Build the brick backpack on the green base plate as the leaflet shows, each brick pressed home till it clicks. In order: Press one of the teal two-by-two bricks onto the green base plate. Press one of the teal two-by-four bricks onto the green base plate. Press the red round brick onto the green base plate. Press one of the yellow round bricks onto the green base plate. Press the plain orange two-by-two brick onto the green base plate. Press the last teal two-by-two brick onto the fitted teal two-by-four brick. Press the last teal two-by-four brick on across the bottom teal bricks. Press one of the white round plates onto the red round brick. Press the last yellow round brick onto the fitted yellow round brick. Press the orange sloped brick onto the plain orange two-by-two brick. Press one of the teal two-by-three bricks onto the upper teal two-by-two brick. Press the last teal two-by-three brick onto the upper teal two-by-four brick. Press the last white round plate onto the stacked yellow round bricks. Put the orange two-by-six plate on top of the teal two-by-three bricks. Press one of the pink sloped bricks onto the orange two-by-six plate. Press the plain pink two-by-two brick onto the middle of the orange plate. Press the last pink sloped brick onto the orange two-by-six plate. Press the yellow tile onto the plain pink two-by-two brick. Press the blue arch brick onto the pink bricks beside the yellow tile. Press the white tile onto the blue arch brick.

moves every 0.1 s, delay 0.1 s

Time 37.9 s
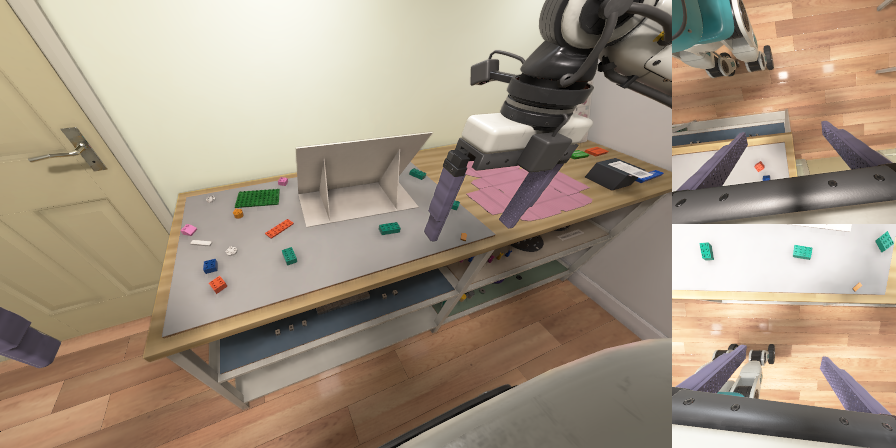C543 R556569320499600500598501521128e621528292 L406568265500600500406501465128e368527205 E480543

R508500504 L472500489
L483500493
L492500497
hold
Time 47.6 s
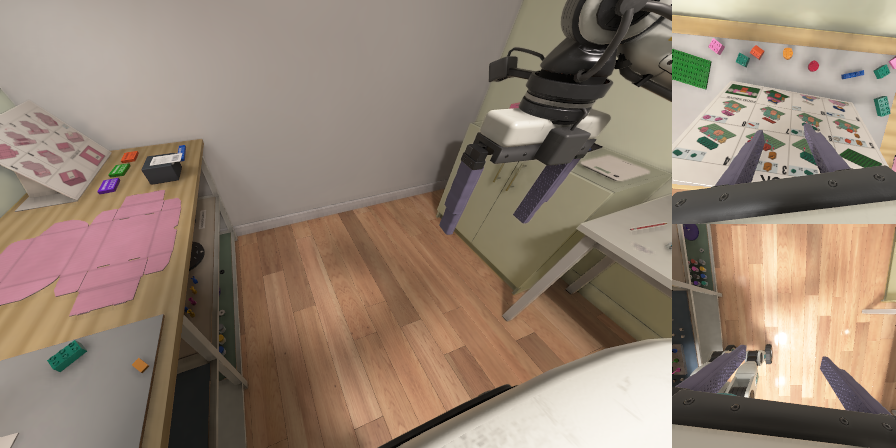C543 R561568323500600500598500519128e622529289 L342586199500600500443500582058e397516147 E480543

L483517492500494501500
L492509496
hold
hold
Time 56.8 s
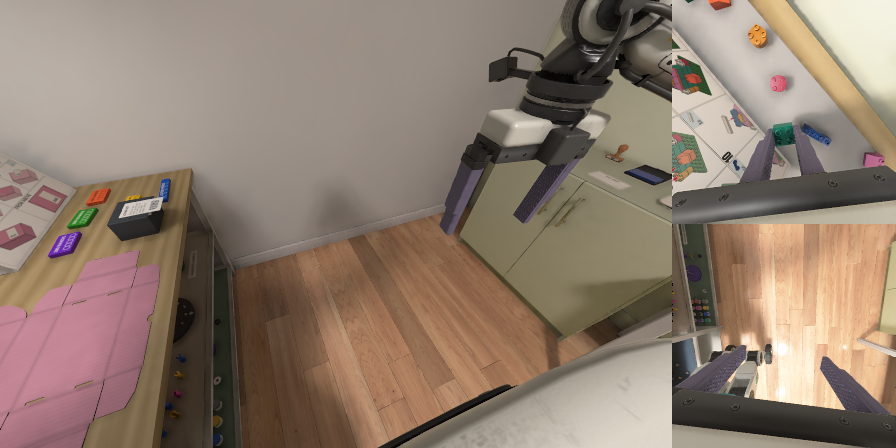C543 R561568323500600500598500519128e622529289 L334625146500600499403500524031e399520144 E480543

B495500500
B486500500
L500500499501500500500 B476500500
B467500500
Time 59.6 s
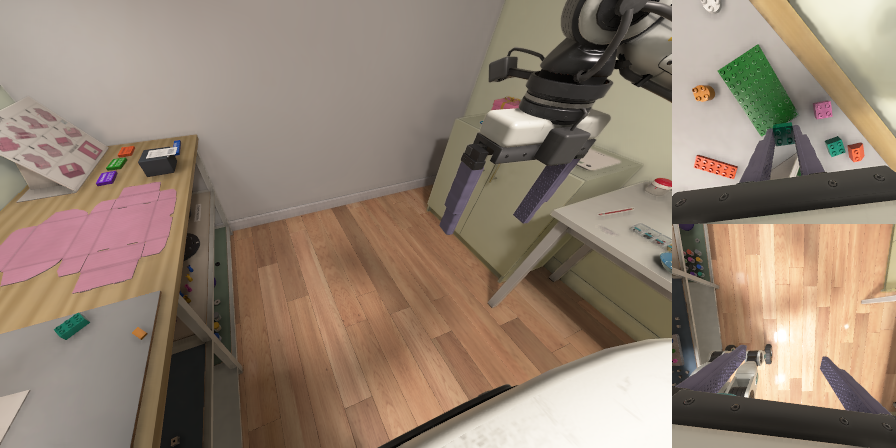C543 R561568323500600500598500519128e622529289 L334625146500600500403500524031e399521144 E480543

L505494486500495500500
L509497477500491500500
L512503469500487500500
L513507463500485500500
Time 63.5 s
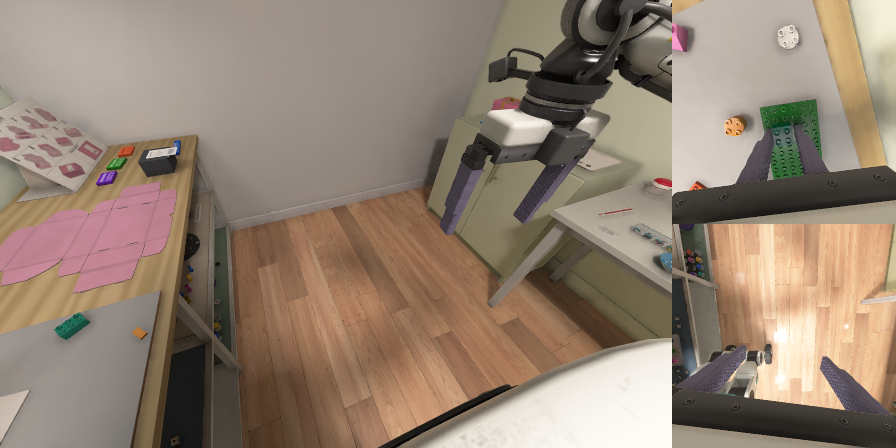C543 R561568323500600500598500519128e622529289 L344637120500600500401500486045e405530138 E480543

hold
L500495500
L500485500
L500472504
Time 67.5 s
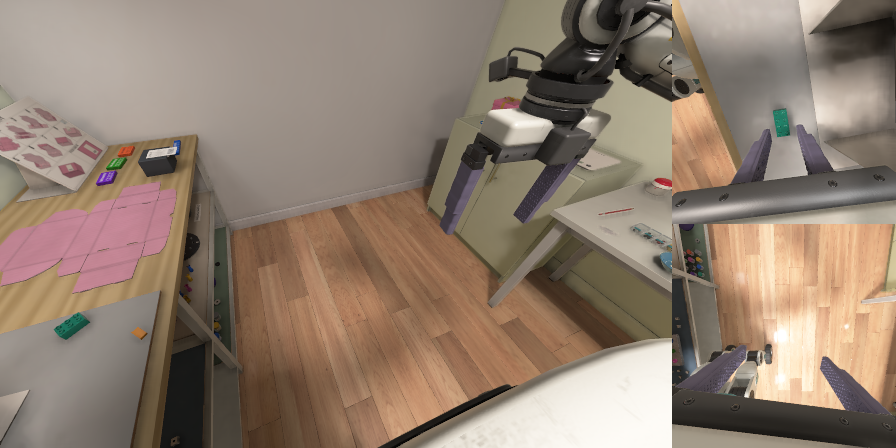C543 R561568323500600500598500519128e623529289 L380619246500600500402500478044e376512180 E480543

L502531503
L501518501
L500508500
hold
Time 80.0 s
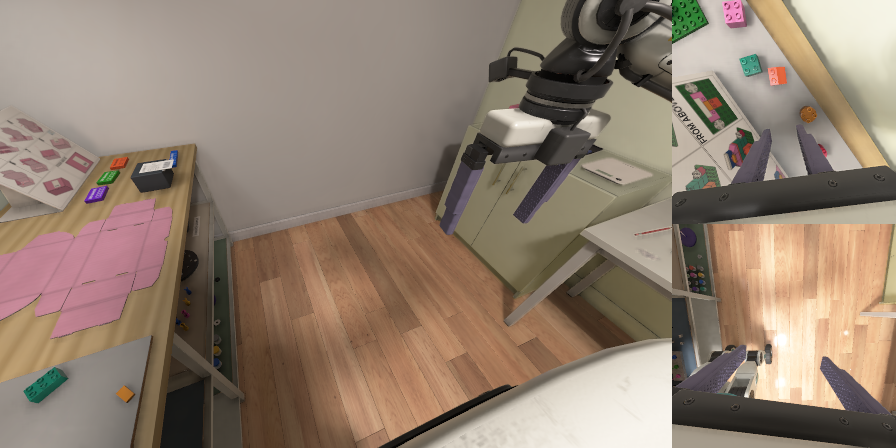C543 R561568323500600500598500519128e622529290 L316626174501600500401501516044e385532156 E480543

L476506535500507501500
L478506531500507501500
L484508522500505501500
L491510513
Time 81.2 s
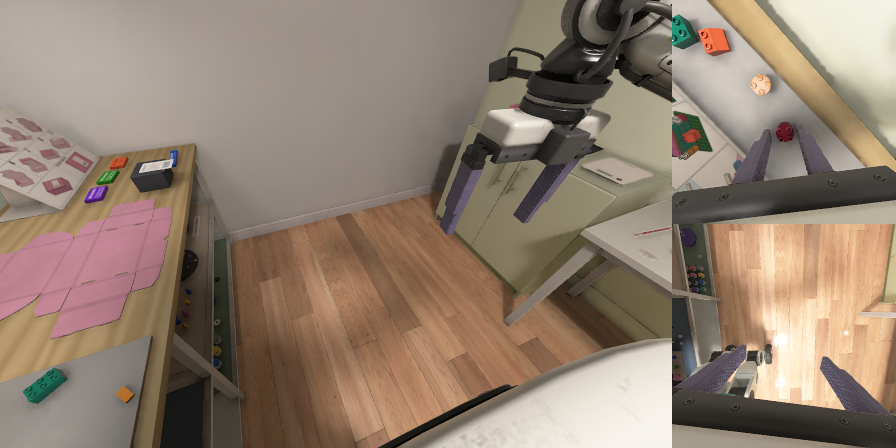C543 R561568323500600500598500519128e623529289 L304636192501600500404501527044e372540178 E480543

L500507499
hold
hold
L500500500500500500460
L500500500500500500460
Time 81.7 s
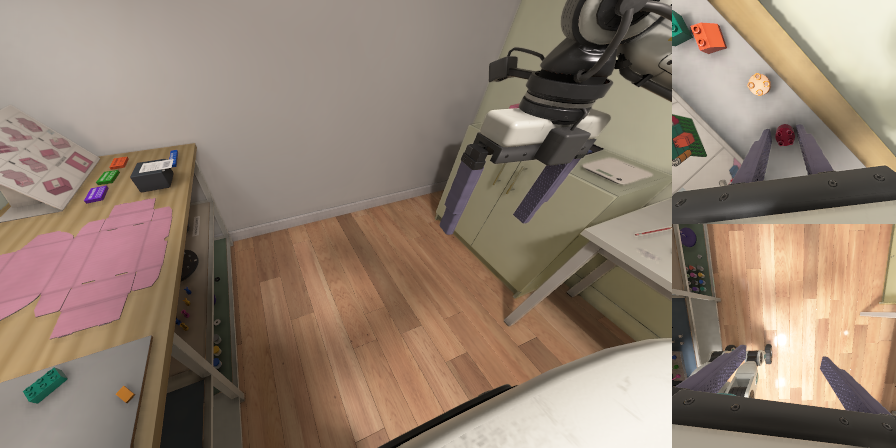C543 R561568323500600500598500519128e622529289 L304638192501600500404500527044e372541180 E480543

L500500500500500500460
L500500500500500500464
hold
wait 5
L500490500
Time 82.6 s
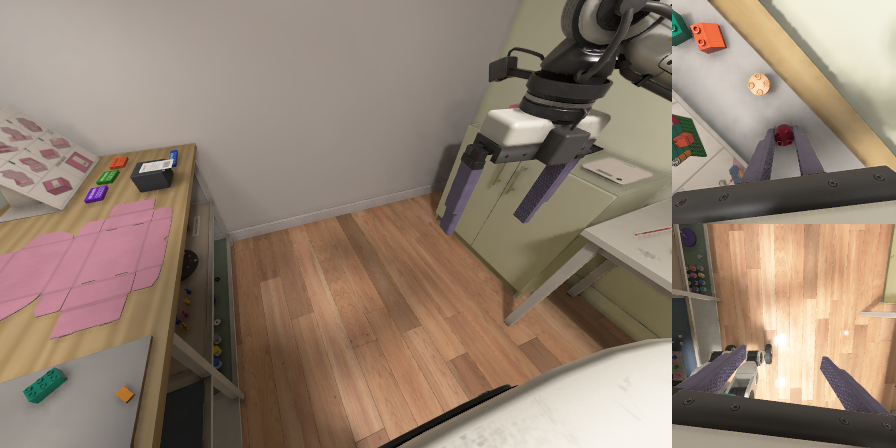C543 R561568323500600500598500519128e622529289 L304638192501600500404501527031e372541180 E480543

L500479501500500501500
L501468502501501501500
L500459503501501502500
L500454504502502504500
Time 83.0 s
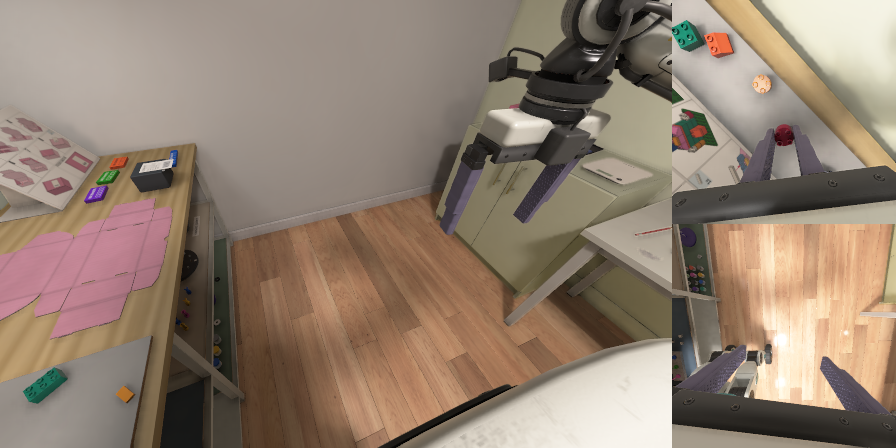C543 R561568323500600500598500519128e622529289 L304628192499600501404499528031e373538175 E480543

L501452506502503505500
L500451507502503506500
L500451507503503506500e511496482
L500451507503503506500e509498486
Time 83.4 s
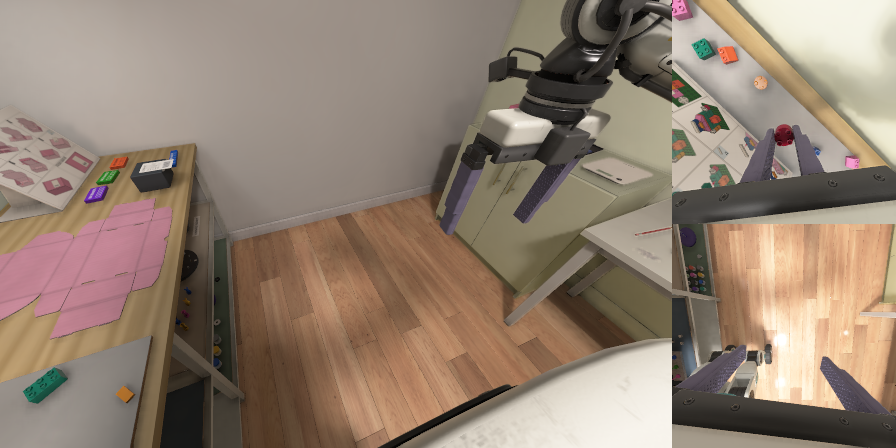C543 R561568323500600500598500519128e622529289 L304606195490599504406489532031e379534164 E480543

L500452507502503506500e507499490
L501452508502503506500
L501452508503504506500
L500454507502504506500
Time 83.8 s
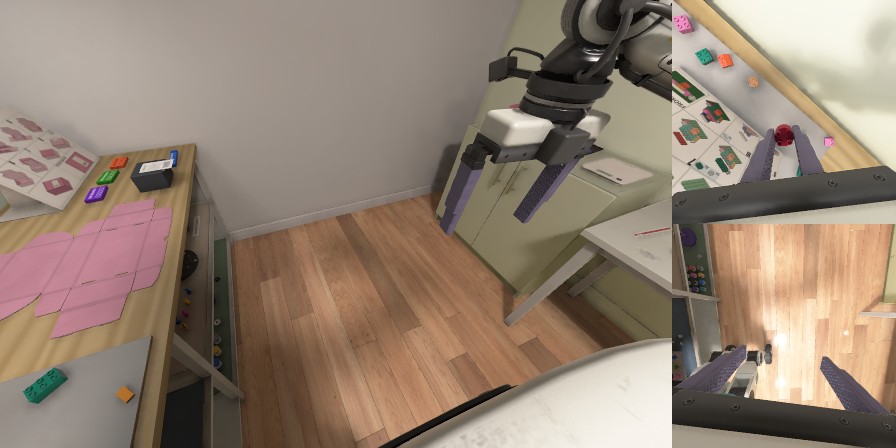C543 R561568323500600500598500519128e622529289 L304584198480598508409479535031e382533159 E480543

L500458507502503505500
L500467506501502504500
L500478504501501503500
L500489502
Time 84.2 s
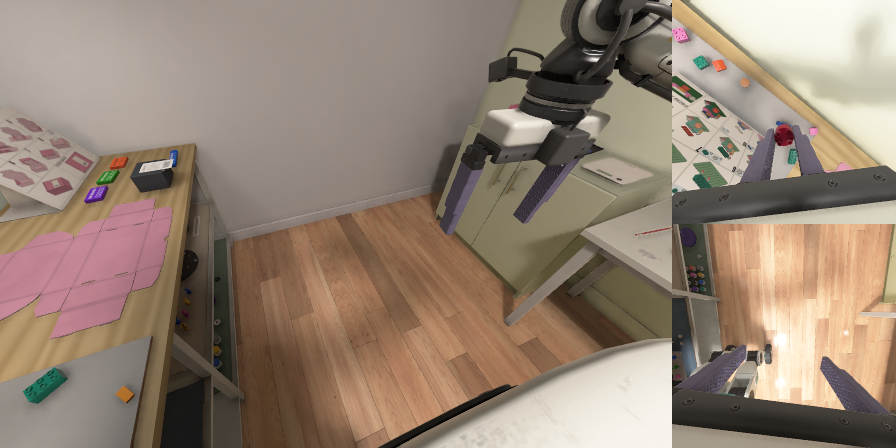C543 R561568323500600500598500519128e622529289 L304567201474596511412471538031e382532159 E480543

hold
hold
hold
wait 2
B500500506
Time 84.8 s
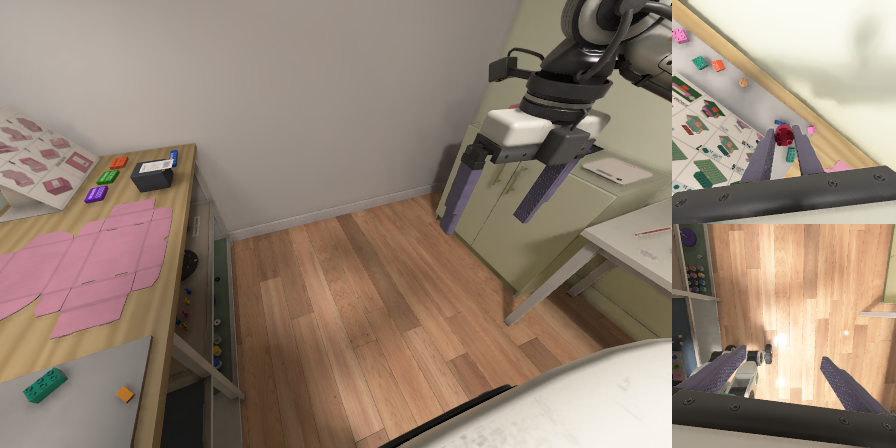C543 R561568323500600500598500519128e622529289 L304566201473596512412471538031e382532159 E480543

B500500517
B500500530
R499500500 L500500498 B500500542
B500500552
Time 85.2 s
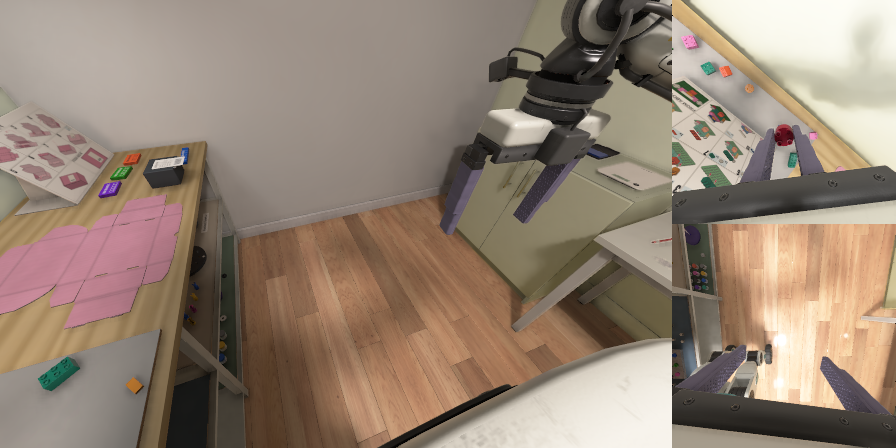C544 R561568323500600500598500519128e622529289 L304566201473596512412471538031e382532159 E479543

R499500500 L500500499 B500500560
B500500566
L500500499 B500500572
L500500499 B500500575
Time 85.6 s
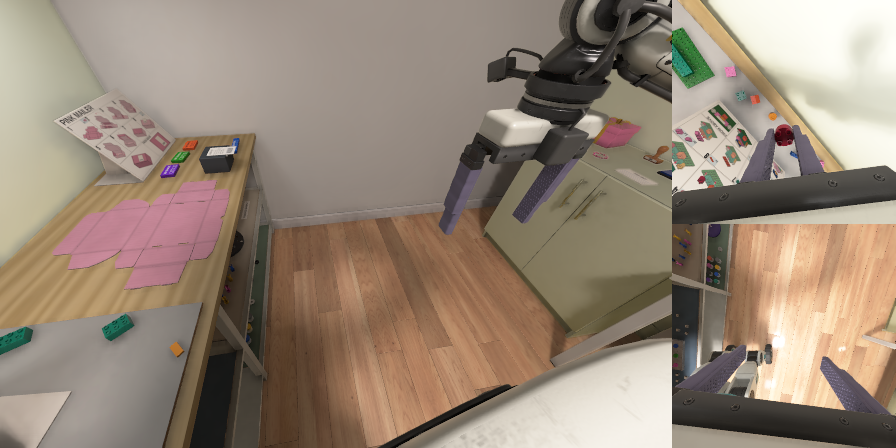C543 R561568323500600500598500519128e622529290 L304566200473596512412471538031e382532159 E480543

B500500575
B500500574
R500500501 L500500500 B500500570
B500500565
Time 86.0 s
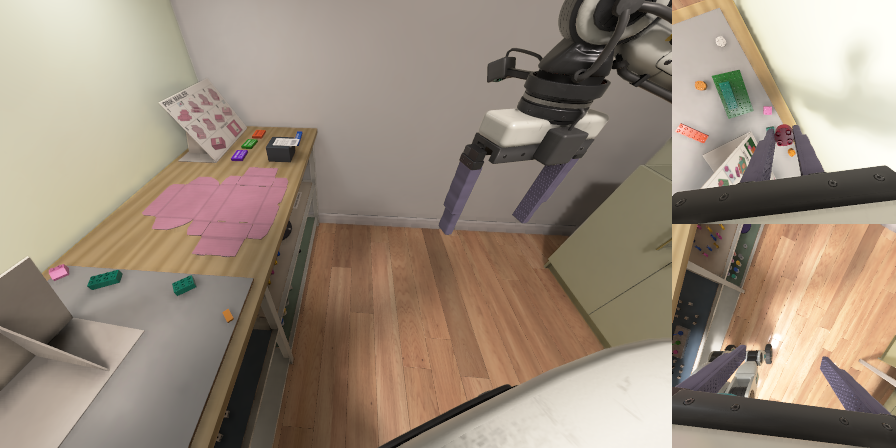C543 R561568323500600500598500519128e622529290 L304566200473596512412470538031e382532159 E480543

R500500500 B500500558
B500500549
L500500501 B500500538
R501500500 L500500502 B500500527
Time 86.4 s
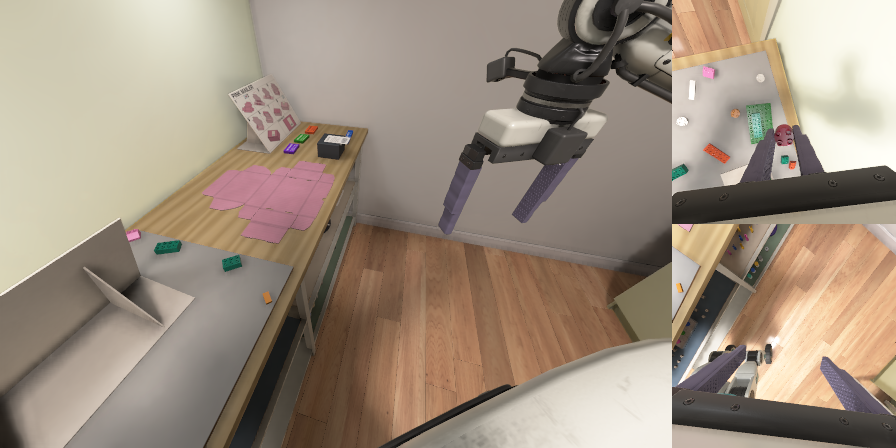C543 R561568323500600500598500519128e622529290 L304566200473596512412470538031e383532159 E480543

B500500515
R501500500 L500500502
hold
hold
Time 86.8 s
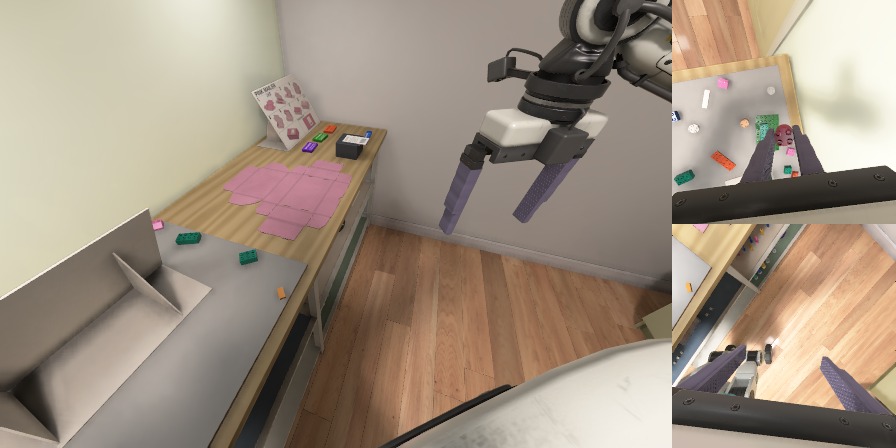C543 R561568323500600500598500519128e622529290 L304566201473596512412470538031e382532159 E480543

hold
hold
E506500
E527501
E559503
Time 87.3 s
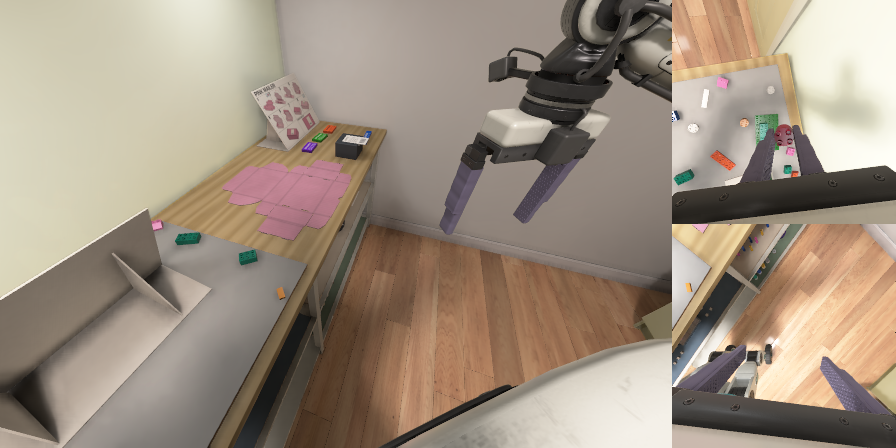C543 R562568323500600500598500519128e623529289 L304566202473596512413471539031e382532160 E480543

E592505
E617506
E628506
E624506
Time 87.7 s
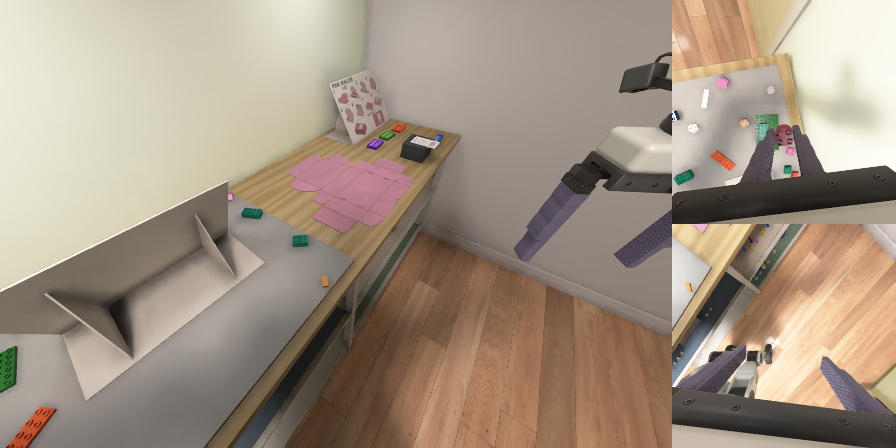C544 R589568297500600500599500486128e635529246 L305565268479596520430471565031e365531203 E499544

E605505
E573504
hold
hold
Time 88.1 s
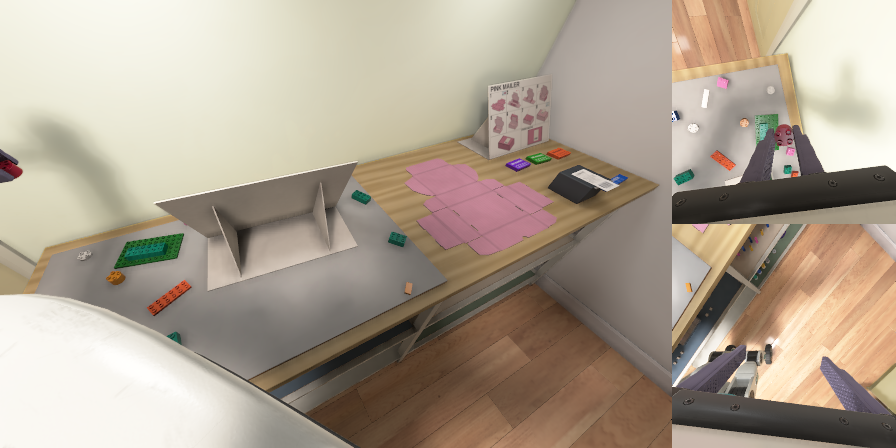C546 R610567249500600500581500441128e627528181 L345565354490596528468471590031e368531269 E527546

hold
hold
hold
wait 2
L502510500499501500500
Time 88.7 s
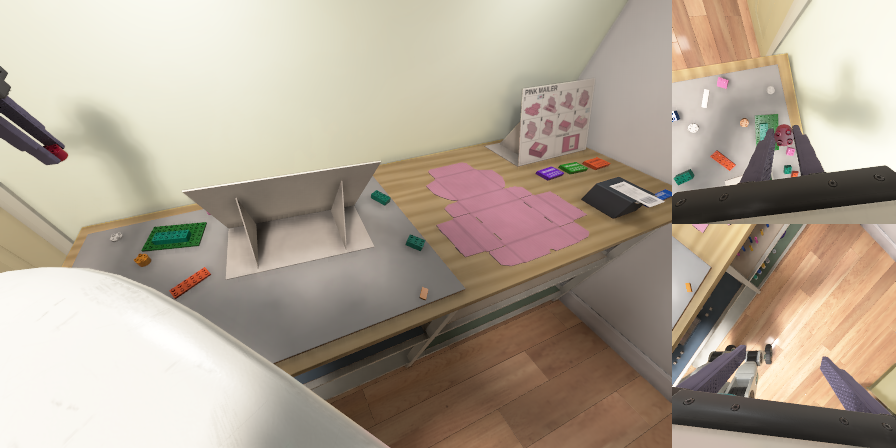C546 R611567243500600500577500437128e624528174 L352565363492596528474471592031e370531276 E530546

L503522500497501500500
L504533501495502499500
L506542501494503499500
L507548501493503499500
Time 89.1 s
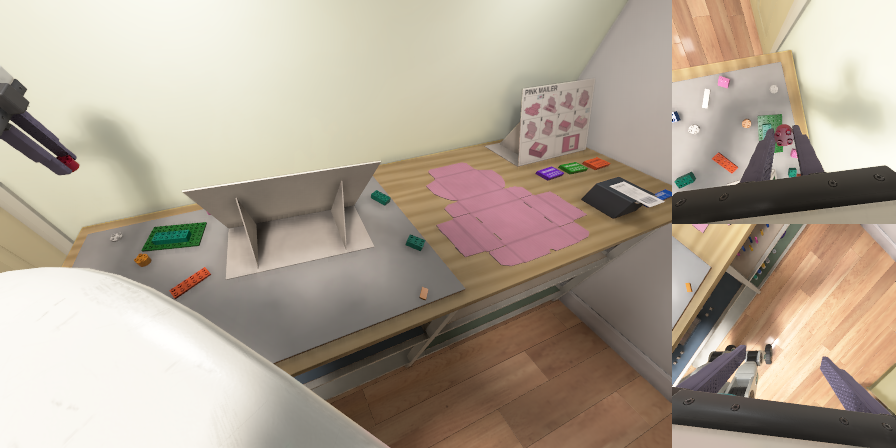C546 R611567243500600500577500437128e624528174 L353574363493597524475475593031e370531276 E530546

L507549501493503499500
L507549501493504498500
L507549500493504498500
L507550501494503499500
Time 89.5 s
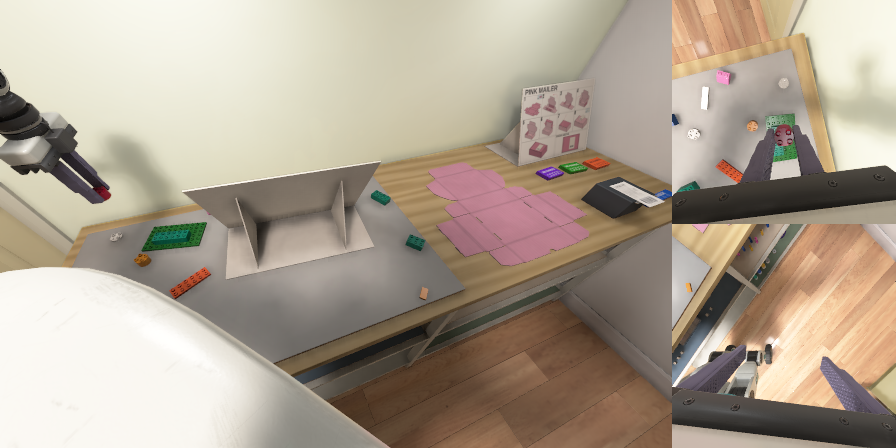C546 R611567243500600500577500437128e624528174 L357595364496599514480486597031e372532280 E530546

L506549501494503499500
L506547501494503498500
L506543501494503498500
L504533501
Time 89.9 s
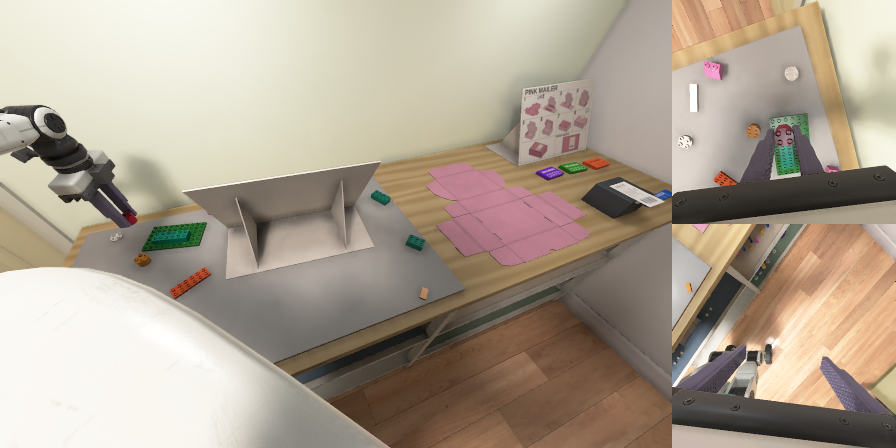C546 R611567243500600500577500437128e624528174 L359617364499600504484496599031e375535289 E530546

L502522500498501500500
L500511499
L500504500
hold
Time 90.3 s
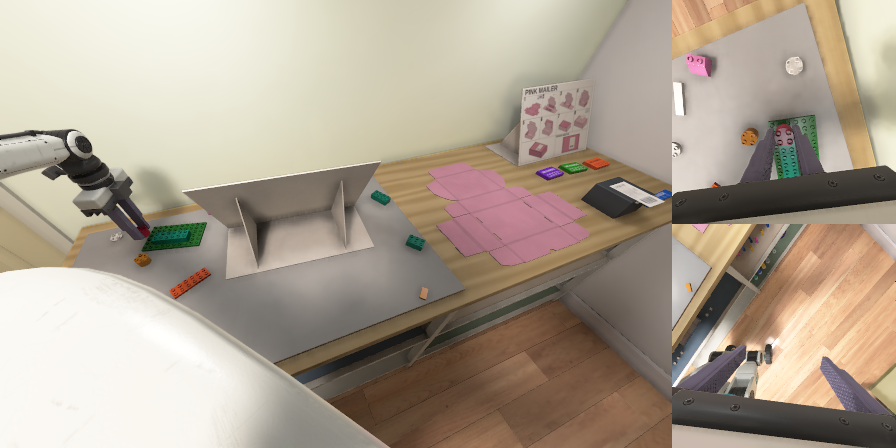C546 R611567242500600500577500437128e624528174 L361628364500600500486500599031e378537295 E530546

hold
hold
L500507500
L500514500
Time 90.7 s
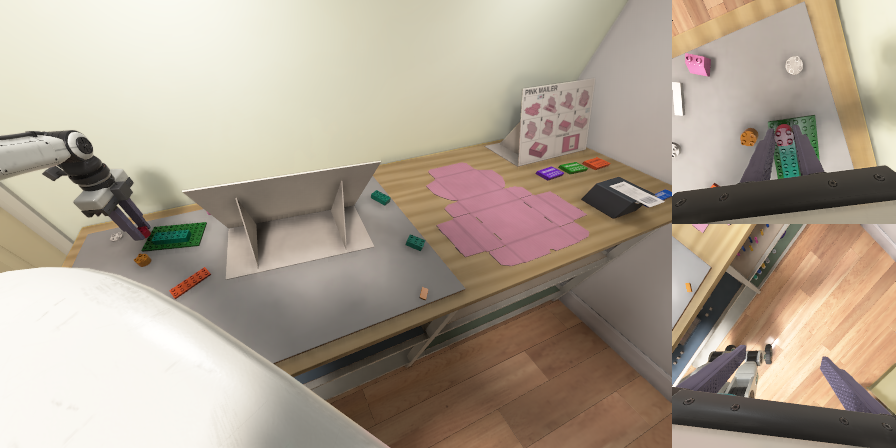C546 R611567243500600500577500437128e624528174 L361628364500600500486500599031e378537295 E530546

L500514500
L501510500
L501507500
L500505500
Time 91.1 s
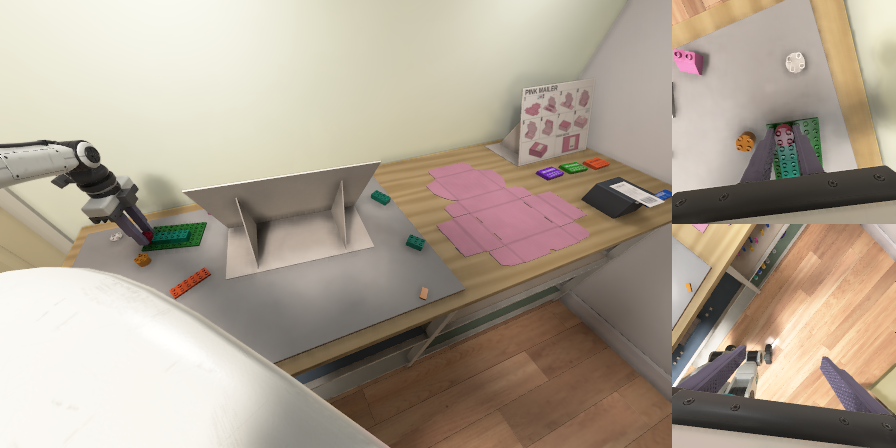C546 R611567243500600500577500437128e624528174 L361634364500600500486500599031e379539297 E530546

L500503501
L500503500
L500506500
L500509500
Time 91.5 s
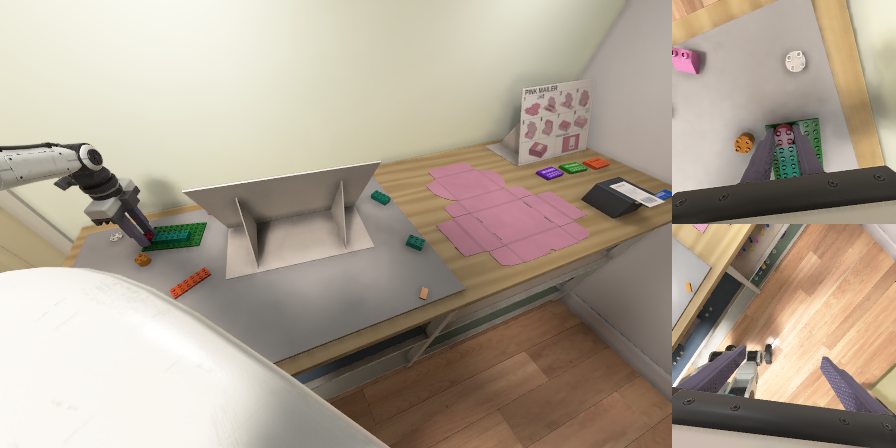C546 R611567243500600500577500437128e624528174 L361635364500600500486500599031e379539297 E530546

L500512500
L500514500
L500515500
L500514500
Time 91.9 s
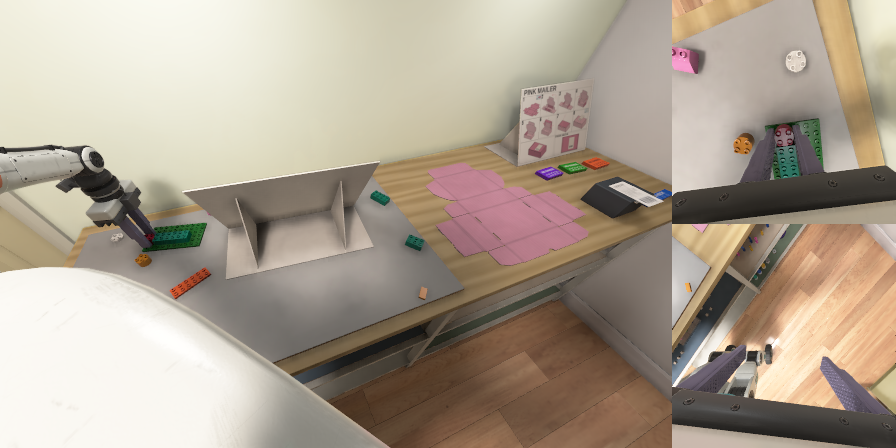C546 R610568243500600500577500437128e623528175 L360636365500600501486499599031e379540299 E530546

L500510500
L500506500
L500503500
L500502500
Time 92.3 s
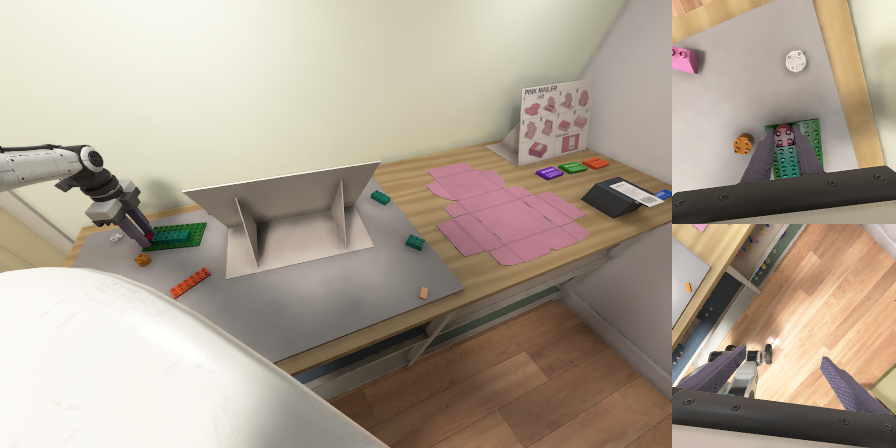C546 R611567243500600500577500437128e624528174 L361636365500600500486500599031e379539298 E530546

L500501500
hold
hold
L500501500500500500513
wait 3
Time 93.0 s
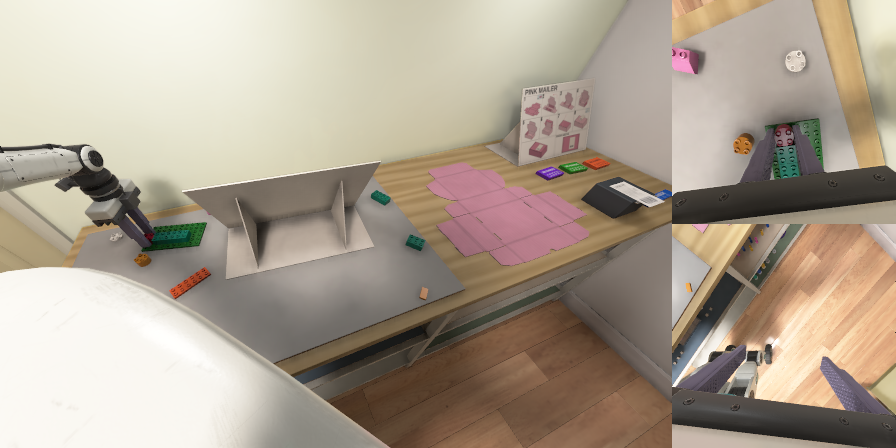C546 R611567243500600500577500437128e624528174 L361636364500600500486500599031e380539298 E530546

L500500500
hold
L500495499
L500487497500501500500
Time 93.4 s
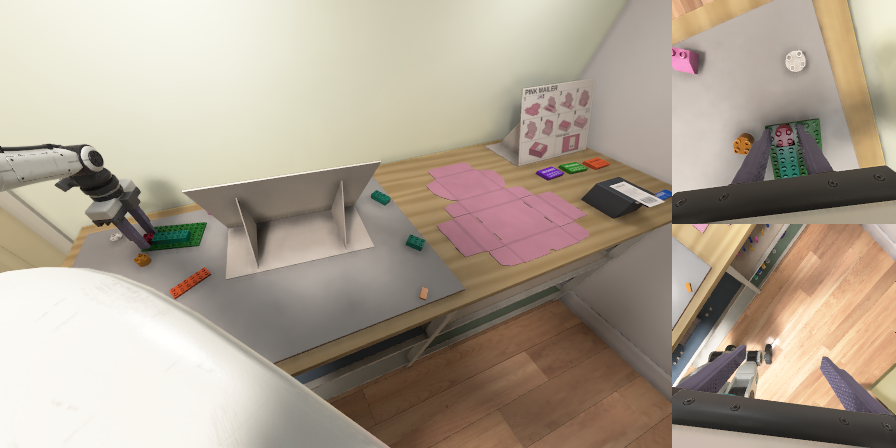C546 R611567243500600500577500437128e624528174 L361636364500600500486500599044e380539297 E530546

L502481490500505500500
L505480479500510500500
L506486470500513500500e483489466
L506495468500515500500
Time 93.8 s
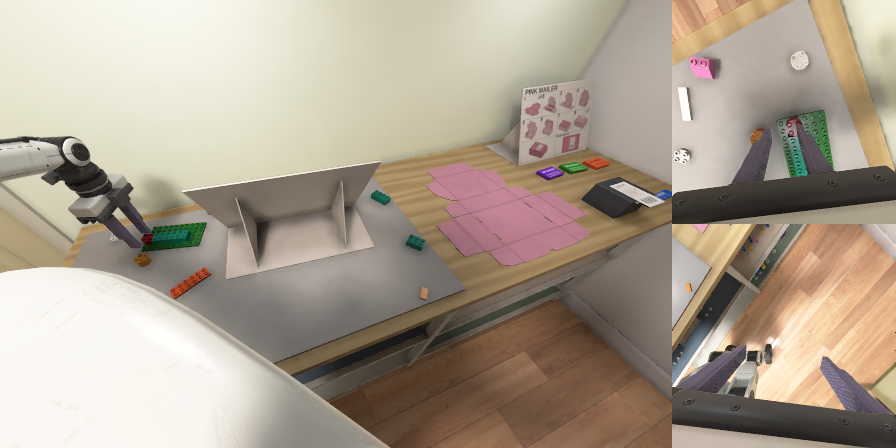C546 R611567242500600500577500437128e624528174 L362628358499600500497500600044e375535290 E530546

L506503473500513499500
L504508481499509499500
L503508489499505500500
L501504495
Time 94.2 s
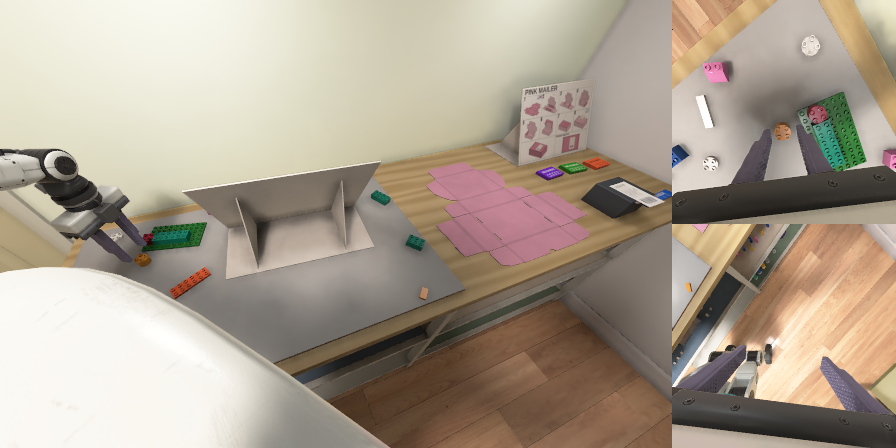C546 R611567243500600500577500437128e624528174 L364630347500600500514500599044e371532279 E530546

L500501498
hold
hold
hold
L502508501
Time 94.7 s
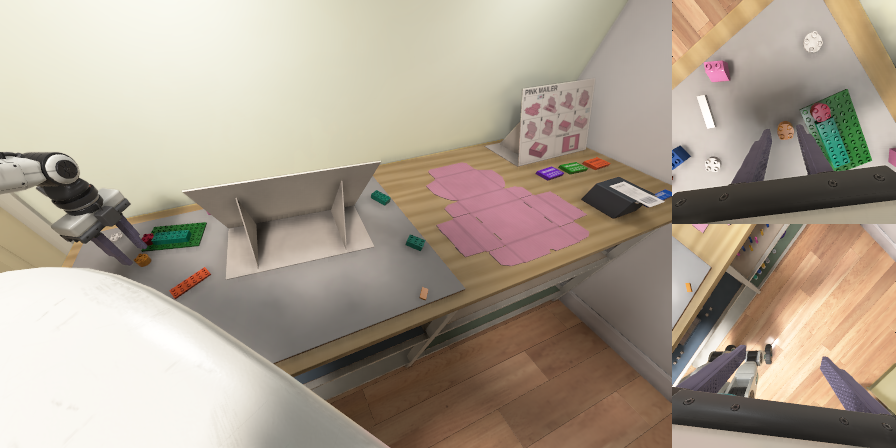C546 R611567243500600500577500437128e624528174 L364630346500600500514500599044e371532278 E530546

L504516502
L502518501
L500514500
L500507500
